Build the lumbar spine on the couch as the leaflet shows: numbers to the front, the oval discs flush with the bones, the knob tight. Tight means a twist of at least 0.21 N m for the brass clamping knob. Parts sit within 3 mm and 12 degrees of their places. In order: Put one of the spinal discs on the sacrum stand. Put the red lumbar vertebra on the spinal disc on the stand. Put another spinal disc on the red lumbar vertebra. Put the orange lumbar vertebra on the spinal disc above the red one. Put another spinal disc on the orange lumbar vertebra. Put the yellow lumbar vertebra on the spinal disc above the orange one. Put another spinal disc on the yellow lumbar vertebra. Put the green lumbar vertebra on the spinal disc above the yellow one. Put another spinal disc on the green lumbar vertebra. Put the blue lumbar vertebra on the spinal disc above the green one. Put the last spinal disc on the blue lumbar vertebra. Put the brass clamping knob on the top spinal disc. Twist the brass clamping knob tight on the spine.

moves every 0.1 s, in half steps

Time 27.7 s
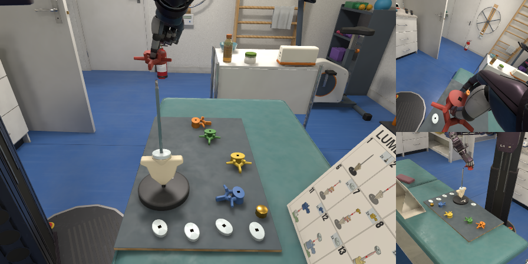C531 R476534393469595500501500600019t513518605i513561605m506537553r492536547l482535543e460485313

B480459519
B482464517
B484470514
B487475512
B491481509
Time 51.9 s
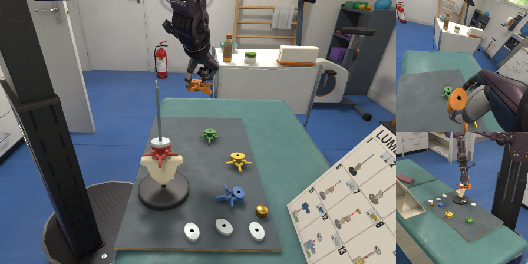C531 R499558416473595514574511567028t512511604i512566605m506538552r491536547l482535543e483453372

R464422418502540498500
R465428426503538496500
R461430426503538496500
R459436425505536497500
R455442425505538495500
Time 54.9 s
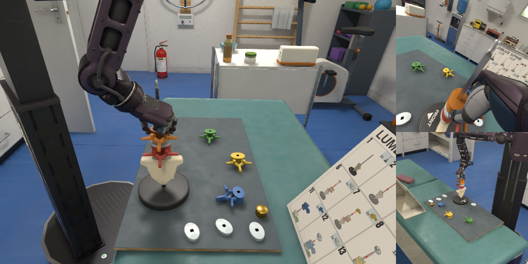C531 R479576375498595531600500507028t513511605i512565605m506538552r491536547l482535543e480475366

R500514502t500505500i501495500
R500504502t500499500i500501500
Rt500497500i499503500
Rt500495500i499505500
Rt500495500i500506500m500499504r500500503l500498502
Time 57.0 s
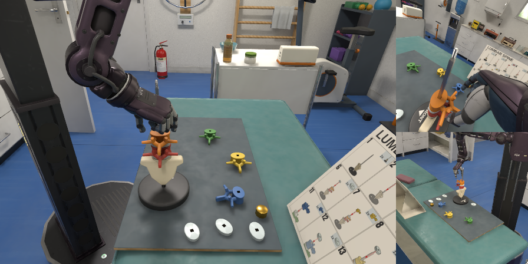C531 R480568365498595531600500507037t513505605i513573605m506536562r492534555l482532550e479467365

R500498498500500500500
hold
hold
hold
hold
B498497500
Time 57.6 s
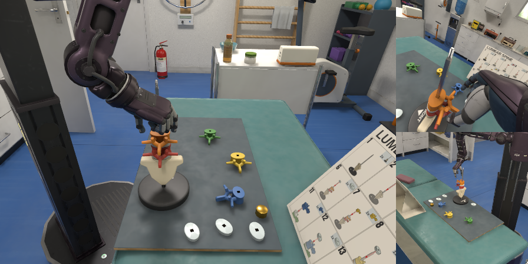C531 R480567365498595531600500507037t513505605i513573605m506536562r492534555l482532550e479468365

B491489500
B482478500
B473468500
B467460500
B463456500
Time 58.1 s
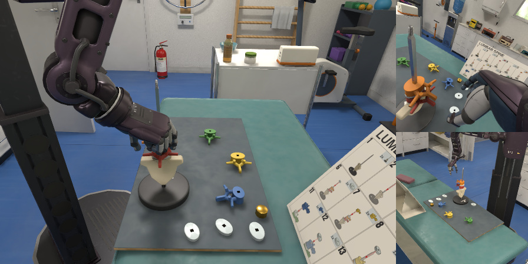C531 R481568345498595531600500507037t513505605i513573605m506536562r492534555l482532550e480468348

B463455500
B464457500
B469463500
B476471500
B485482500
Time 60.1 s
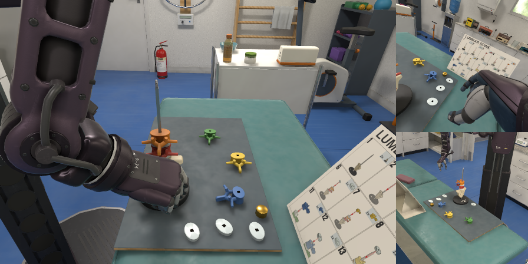C531 R490570319497593536600500509031t513509605i513568605m506536562r492534555l482532550e481468319

R595534534510496502500t500508499i501491499m500500498r500500499l500501499
R600538541510496500500t500502500i500497500m499500500r500499500l500500501
R602538543510498500500t500499500i500503500l500500501
R599538547508498501500m500500501r500500501
R599536547506496501500
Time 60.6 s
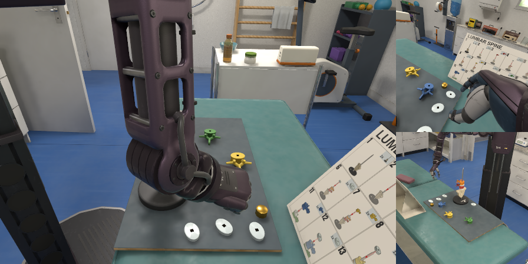C531 R515580329494590544599501512029t513511604i513567605m505536562r492534555l482533550e484477321

R599532547506496499500
R597526546
R590520543502498498500
R570512531
R545504520500498500500
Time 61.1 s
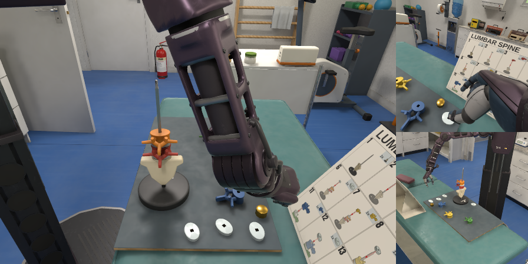C531 R537585339493588547599500515029t513510604i513568605m505537562r492534556l482533550e487490327

R522498512
R505498505
hold
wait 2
R498502502
R498512502e502516502
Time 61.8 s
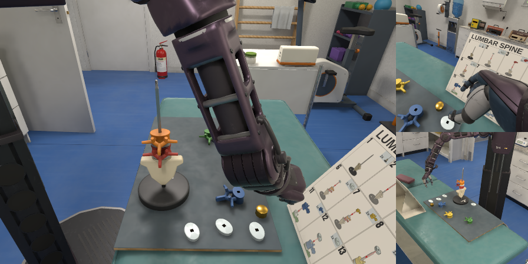C531 R539585340492588547599500515029t513510604i513568605m505537562r492534556l482533550e488491328

R498528502e502532502
R499544504e501546504
R500554502e503558507
R500554502e501558506
R498548502e500552502
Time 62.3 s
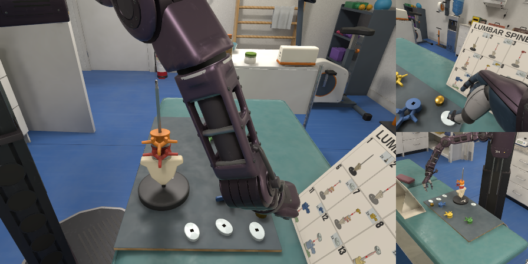C531 R539597340492588547599500515029t513510604i513568605m505537562r492534556l482533550e489503329

R498542502e500546500
R498544502e500550502
R500540502e500544502
R500540502e500544500
R500540502e500542500
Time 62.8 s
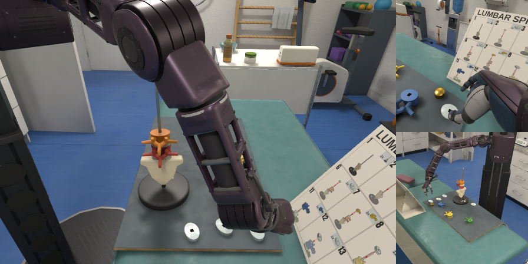C531 R539608340493588547599500515029t513510604i513568605m505537562r492534556l482533550e488514329

R498534502e499536496
R498518502
hold
hold
hold
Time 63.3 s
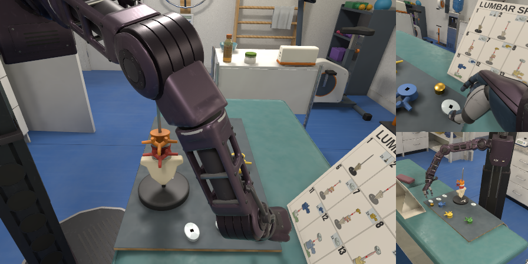C531 R539613340493588547599500515029t513510604i513568605m505537562r492534556l482533550e488518328

R500500502
hold
hold
R497508508
R496520511500498498500
R495534515
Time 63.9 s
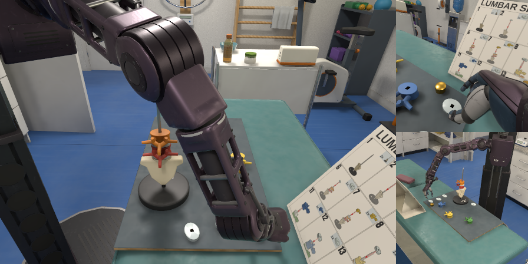C531 R538615341493588547599500516029t513510604i513568605m505537562r492534556l482533550e489520329

R497542516498498500500
R497540514498498500500
R499530506
R497516504
hold
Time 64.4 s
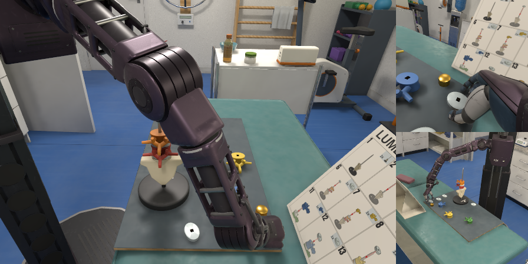C531 R538623343492588546599500517029t513510604i513568605m505537562r492534556l482533550e488529333

hold
R500500502t500506500i500495500
hold
Rt499506500i500495500
Ri500495500
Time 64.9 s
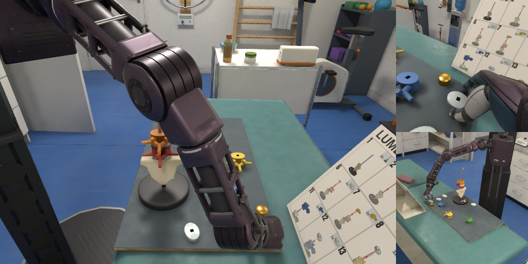C531 R538623342492589546599500517024t514513605i513563605m505537562r492534556l482533550e488529333

Rt499505500i500495500
Ri500495500
Rt499505500i500495500
Rt499506500i500495500
Rt499504499i500498499
Rt500510498i501493498m500500499r500500499l500500499
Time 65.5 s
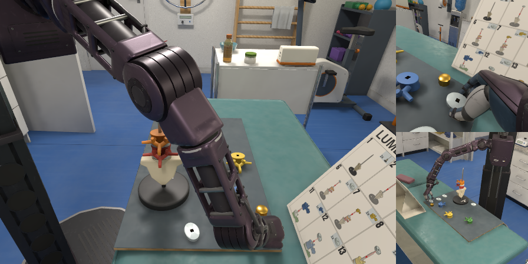C531 R538623342492589546599500517021t514514605i513558606m505537562r492534556l482533550e488529333

Rt500515497i502488497m500500497r500500497l501500498
Rt500518496i502486496
Rm500500497l501500498
Rm500500497r500500498l500500498
Rr500500498l500500498
Rm500500497r500500498l500500498
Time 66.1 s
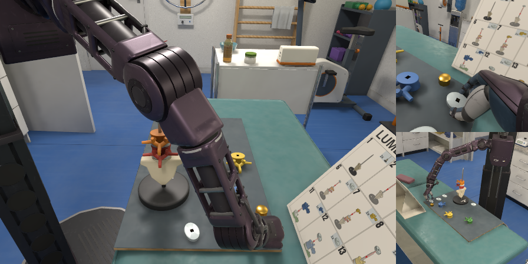C531 R538623342492589546599500517019t514515604i513557605m505537557r492534551l482533547e488529333

hold
Ri501486496m500500498r500500498l500501498
R500498502t500516497m500500498r500500498
R500486502t500514498i501488497r500500498l500501498
R497468504500498500500t500512498i502490498m500501498r500501498
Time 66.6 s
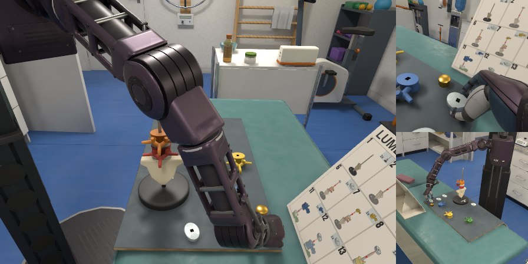C531 R538622343492589546599500517019t514515604i512557605m506537554r492534549l482534544e488528333

R491442506500490500500t500508499i501494499l500501499
R484420509500482500500m500501500
R470408519500472500500t500510499i501491498r500501500
R456406527500466500500t500511498i501489497
R445406533502462500500t501513498i502488497r499501499
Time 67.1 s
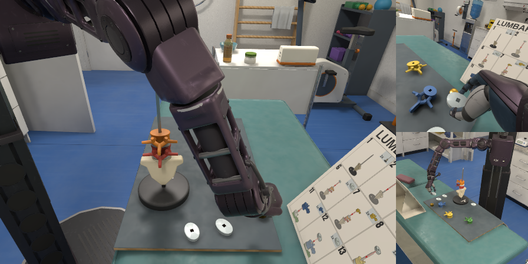C531 R531601347484589543593499537020t513516605i512558605m505538553r492535548l482535543e486508324

R441406536502462500500t501514497i502486496m500500499
R441410536502462500500t501516497i503485496
R440410538502460500500i502485496r500501500
R438414539502460500500
R438416537500462500500
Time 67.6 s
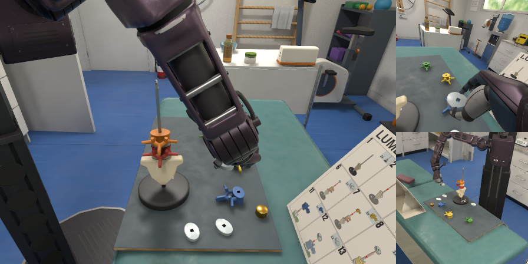C531 R515578355471589535575498566019t513516605i512558605m506538552r491536547l482535543e478487318

R440416538500462502500e473432503
R442418538500460502500
R442420538502460502500
R443422536502460502500
R444424537502460502500
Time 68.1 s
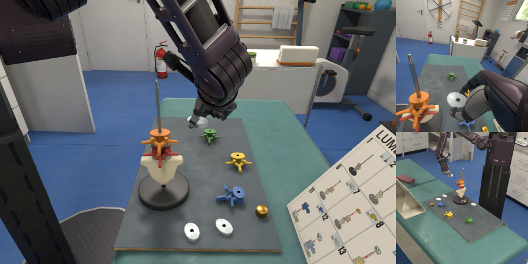C531 R501558364461589523549498587019t513516605i512558605m506538552r491536547l482535543e471469320

R446426537500462502500
R447430535500462502500
R449436533500462502500
R451444532499462504500
R453452532499462504500
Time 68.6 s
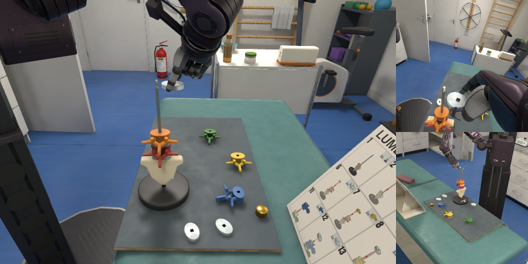C531 R487542371455589508517500598019t513516605i512558605m506538552r491536547l482535543e466455327

R456464531500462502500
R458476529500466500500
R467492522500474502500t500513497i502487496
R479500514500484502500t500508498i502492498
R490502508t500507499i501493499m500500501
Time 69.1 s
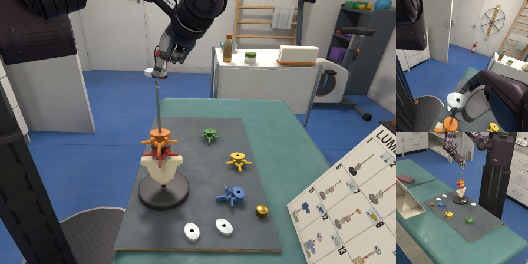C531 R479538376453588497494500600020t513515604i513558605m506538552r491536547l482535543e466451331

R497502504500498500500r500500501
Rm500499502r500499501l500500501
Ri501493498
hold
R499502504500498500500
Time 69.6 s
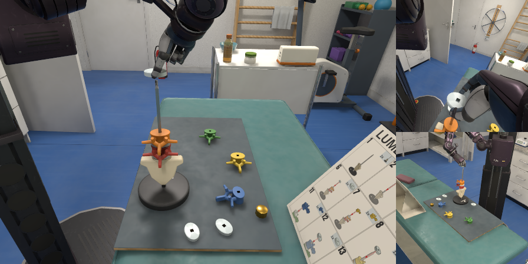C531 R479538376453588497494500600020t513515605i513558605m506537554r491535548l482535544e467451331

R499506506500494500500
R499512508500490500500
R501520508500492500500
R501528506500496500500e522524492
R500534502500498500500
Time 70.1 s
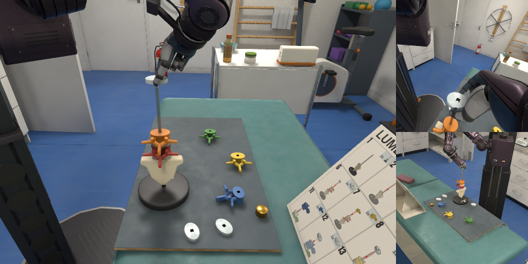C531 R479543377453588494488500599020t513515605i513558605m506537554r491535548l482535544e471455331

R500544502
R500562502
R499578504
R500590502t500509498i501492498
R500590502500498498500t500511498i501490498m500501499l501500499
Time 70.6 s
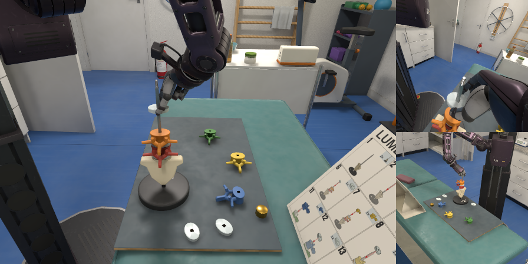C531 R479562377453588494488500599019t513515604i513558605m506537554r491535548l482535544e481468329

R500580502t500513498i501489498r500501499
R500560502t501514498i502487497l500500499
R500538502t501515497i503486496m500500499
R498518502t500507499i501493498
R497506504t500499500i499500500m500500501r500499501
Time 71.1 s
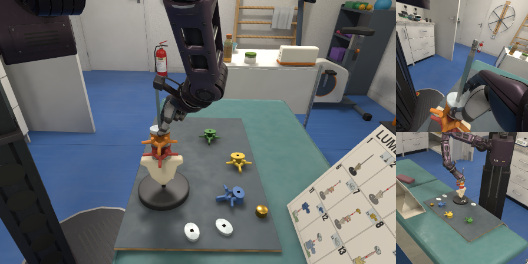C531 R479574377454588494487500599020t513515605i513558605m506538553r492536548l481535543e487480328

Rt500497500i499502500m500500501
R500500502t500496500i500504500
Rt500495500i500509500m500499502r500500502l501499502
Rt499497500i500507500m500499504r500500503l501498503
Rt499500500m500500505r500500503l501499504
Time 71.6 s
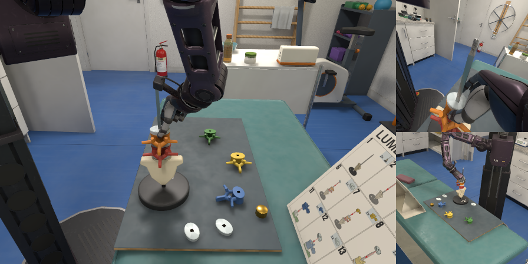C531 R479574377454589494487500599029t513510605i512566605m506537557r492535551l482533545e487480328

Rt499502500m500500505r500500503
Rt500502500m500500504l500500502
Rr500500502
Rm500500502l500500501
Rl500500501
Rr500499501l500500501
R500496502l500500501
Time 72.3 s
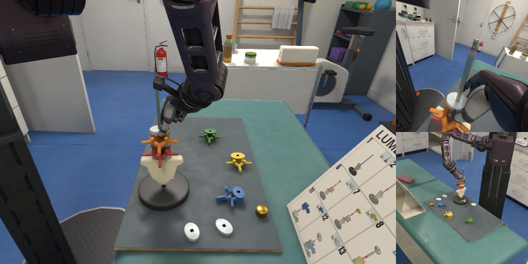C531 R479574377454589494487500599027t513512605i512567605m505537562r492535554l482533549e487480328

R500484502l500500501
R504468503r500499501
R524458504
R548458507i500499500
R562480505502504498500
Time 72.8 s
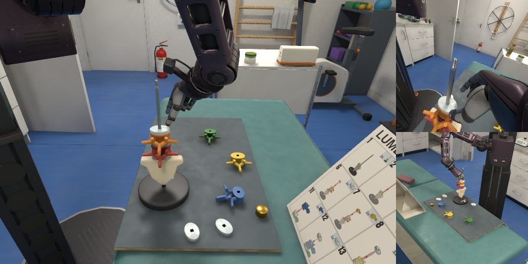C531 R486565378454589494487500599027t513512605i512566605m505537562r492533555l482533550e485475329

R565510502509508496500
R560550497515512495500
R557584498518514493500
R555598510516512493500
R559598523512510492500
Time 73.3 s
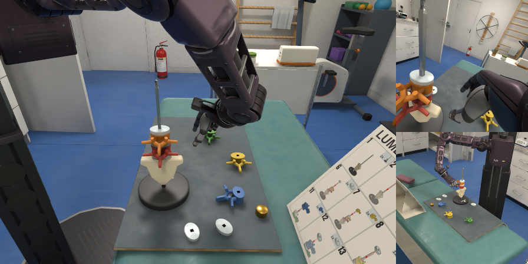C531 R502582379458590510497487599027t513512605i512566605m505537562r492533555l482533550e488494326

R563590536506508491500
R567582547501504492500
R570572560498502491500e506628544
R573564570493502493500e520610569
R575552577489500492500
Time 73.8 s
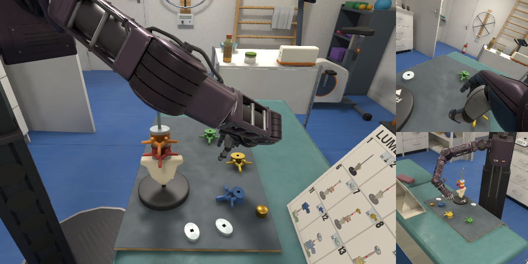C531 R518600391463592512499487599027t513512605i512566605m505537562r492533555l482533550e490527334

R576542583485498493500
R574530583483498493500
R571522580483500491500
R554510561487500492500
R536502539493500493500
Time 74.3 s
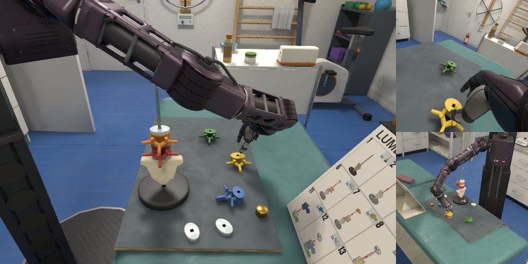C531 R537608410467595500498499600027t513512605i512566605m505537562r492533555l482533550e499539362

R517500517
hold
R500498502498500498500
hold
hold
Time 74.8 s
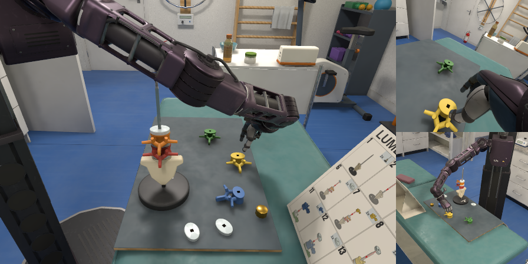C531 R538608412469595499498500600027t513512605i512566605m505537562r492533555l482533550e500539366

R492510499
R486524497
R484538499
R488544500
R492540501
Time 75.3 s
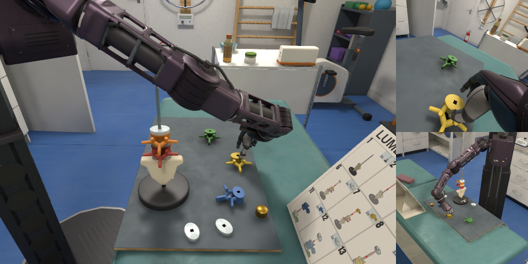C531 R536616411469595499498500600027t513512605i512566605m505537562r492533555l482533550e498543369

R496532501
R498516502
hold
R497502504
Rt499505500i500495500
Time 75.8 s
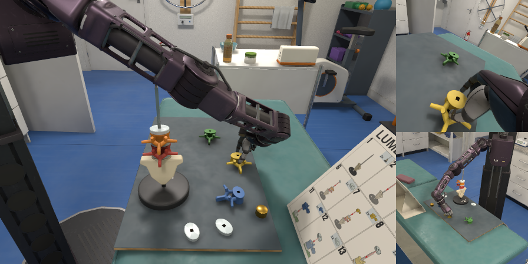C531 R536619411470595499498500600026t513512605i512566605m505537562r492533555l482533550e498544374

Rt499505500
Rt500505500i501495500
Rt500505500i500495500
Rt500505500i500495500
Rt500501500i500498500
Rt501507498i501492498m500500499r500500499
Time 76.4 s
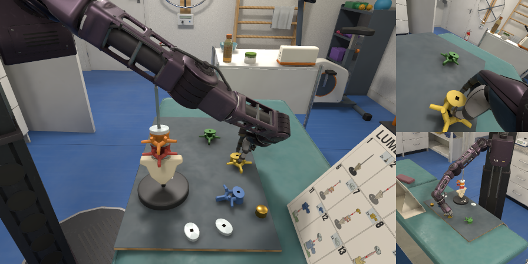C531 R536619411470595499498500600019t512517605i512560606m506537562r492533555l482533550e498544374

Rt501513496i502486496m500500497r500500498l501500498
Rt501517495i502483495r500500497
R500500502i502485496m500500497
Rt501517496i502484496m500500497r500500498l501500498
R497500504500500500500r500500498
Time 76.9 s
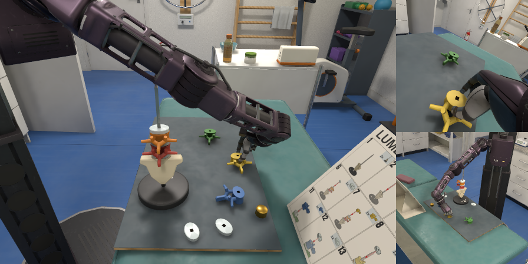C531 R536619410470595499498500600017t512519604i513559605m506537558r492533552l483533547e498544375

Rt502517496m500500497r500500498l500500498
hold
R498500502m500500498r500500498l500500498
Rm500500498r500500498
hold
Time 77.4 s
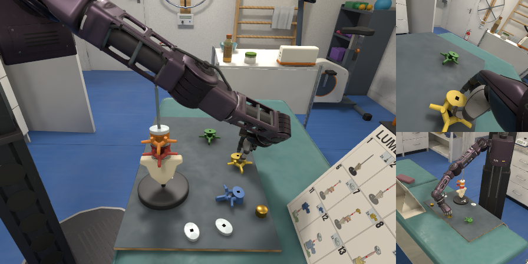C531 R536619410470595499498500600016t513519604i512559605m506537554r492533549l482533544e498544375

hold
R497498504m500501498r500501499l500501499
R497486504e500488498
R498470502e500470498
R498452500e499456492
R496448499t501516496r499501499l500501499e498454487
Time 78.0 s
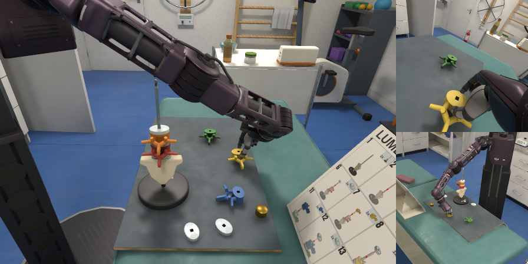C531 R537615411470595499498500600017t513519604i512559605m506538552r492534548l482534543e498539373

R496452501e499458492
R496466501e498462510
R496482499e498476520
Rr500501500e499492514
R498500502
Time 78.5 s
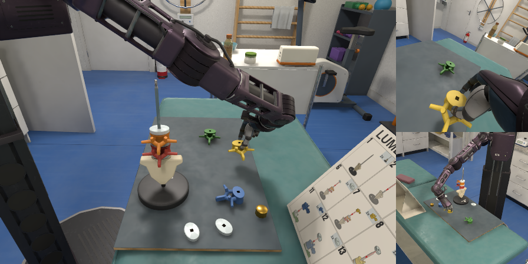C531 R536607411470595499498500600017t512519604i512559605m506538552r491535547l482535543e498532374

hold
hold
hold
R496484497
R494470491
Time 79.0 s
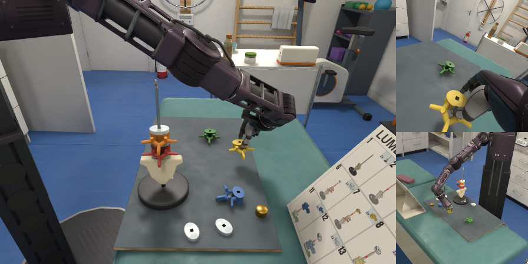C531 R536605411470595499498500600017t512519604i512559605m506538552r491536547l482535543e498532373

R489448474
R479432460502500502500
R470418452
R463412448502498502500
R456412451502498502500
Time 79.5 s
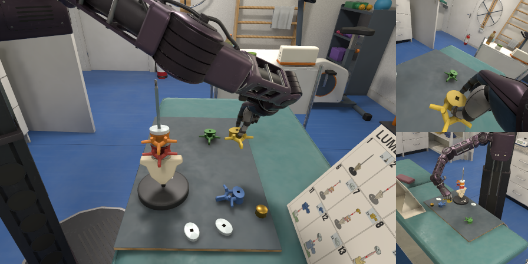C531 R530586400469595499497500600017t512519604i512559605m506538552r491536547l482535543e496520347

R452414453
R447416456
R444416459501498504500
R440414463
R437418466
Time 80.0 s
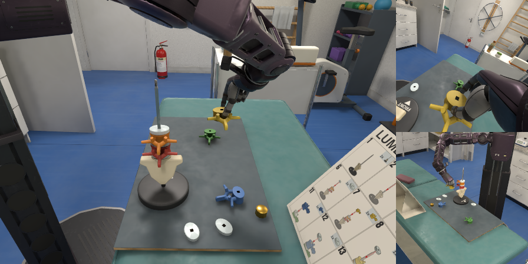C531 R516565389468595499496499600017t512519604i512559605m506538552r491536547l482535543e491497328

R434418470
R432420473500498500500
R427422474
R425424478
R422428480500498500500
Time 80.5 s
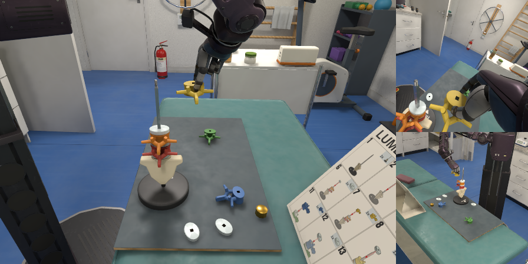C531 R498545382469595499495500600017t512519604i512559605m506538552r491536547l482535543e480468321

R420432481e430426483
R418440483500498500500e426438484
R422452484
R439472487
R461490491
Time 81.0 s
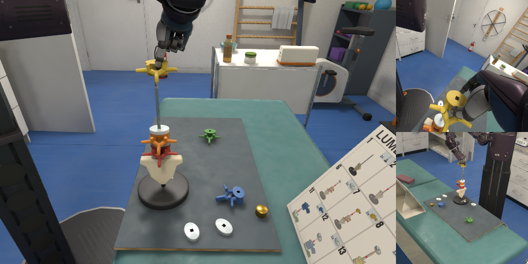C531 R480534377470595498494500600017t512519604i512559605m506538552r491536547l482535543e462452318

R482500497
R496500499
hold
hold
hold
R503510505498502500500
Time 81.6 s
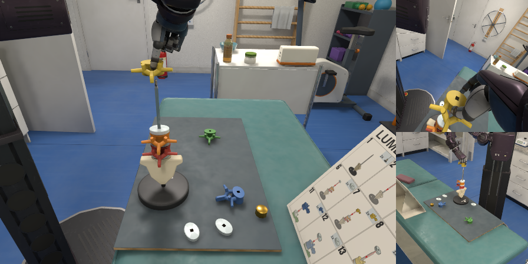C531 R478534377469595498494500600017t512519604i512559605m506538552r491536547l482535543e460451318

R507522505
R505530505500502500500
R503534505
R500542502
R500554502
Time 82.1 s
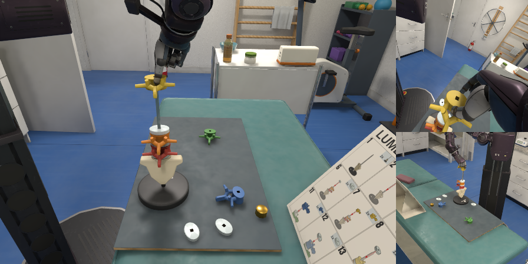C531 R479543377469595499495500600017t512519604i512559605m506538552r491536547l482535543e466456318

R500574502
R500592502500496500500
R500592502
R500580502498498498500
R499554504498498498500
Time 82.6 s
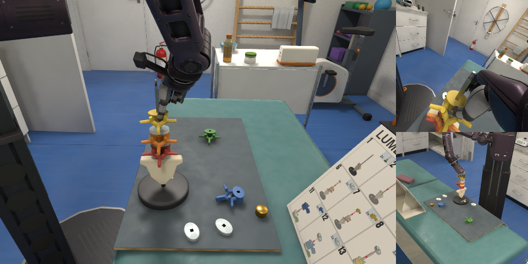C531 R480565377469595498494500600017t512519604i512559605m506538552r491536547l482535543e478470319

R497532504t500512498i502487497
R500514502t500504499i501496499
Rt500499500i500501500
Rt501497500i500503500
Rt501495500i500505500
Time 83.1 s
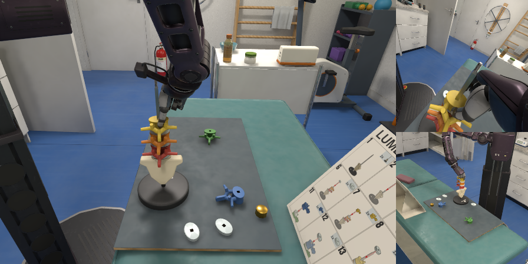C531 R480567377469595498493500600021t512516604i513562605m506538552r491536547l482535543e480474320

Rt500496500
Rt500498500m500499502r500500501l500500501
Rm500499505r500499504l500498504
Rr500499503
Rm500500504r500500503
